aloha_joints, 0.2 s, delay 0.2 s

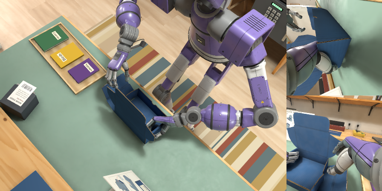R joints 12 54 -19 139 14 -43 66, 397 -134 878, 23 48 -85, 97 -1 25, 55, tips 15 12 125, 21 81 125, 4 83 125, -12 83 121. L joints 35 51 -56 114 -12 -22 -16, 445 118 762, 82 9 -56, -8 100 4, 5, tips 12 -39 123, 21 -58 123, 4 -59 124, -13 -59 122. Torso joints 429. Base. Camera 961 435 2167, -40 -30 -87, -70 71 7
[0.608, 0.882, -0.972, 1.989, -0.206, -0.385, -0.283, 0.05, 0.012, -0.039, 0.123, 0.021, -0.058, 0.123, 0.004, -0.059, 0.124, -0.013, -0.059, 0.122, 0.211, 0.945, -0.339, 2.420, 0.248, -0.750, 1.152, 0.57, 0.015, 0.012, 0.125, 0.021, 0.081, 0.125, 0.004, 0.083, 0.125, -0.012, 0.083, 0.121, 0.429, 0.000, 0.000, 0.000]

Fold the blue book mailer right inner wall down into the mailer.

[0.548, 0.841, -0.917, 1.947, -0.297, -0.336, -0.273, 0.00, 0.017, -0.059, 0.114, 0.020, -0.054, 0.122, 0.004, -0.054, 0.122, -0.013, -0.056, 0.121, 0.023, 1.123, -0.186, 2.362, 0.149, -0.563, 1.138, 0.53, 0.015, 0.014, 0.125, 0.021, 0.079, 0.125, 0.004, 0.080, 0.125, -0.012, 0.081, 0.121, 0.430, 0.000, 0.000, 0.000]
